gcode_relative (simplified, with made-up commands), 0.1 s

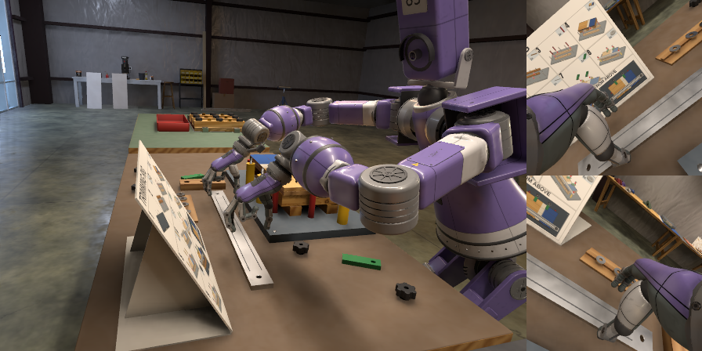R 636 -204 61, 1 -1 -100, 97 26 0, 72, tips 15 4 125, 24 90 125, 6 90 125, -10 40 66. L 543 102 82, -1 0 -100, -99 -16 1, 70, tips 15 -4 124, 24 -90 125, 7 -89 125, -10 -40 66. Base. Camera 551 912 450, -4 -96 -28, -100 2 6

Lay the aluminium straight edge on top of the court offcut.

T1 G91 G1 X0.0 Y0.0 Z0.0 A0.0 B0.0 C0.0 S72.1
T2 G91 G1 X1.8 Y2.5 Z-7.1 A-0.1 B0.1 C1.0 S71.6
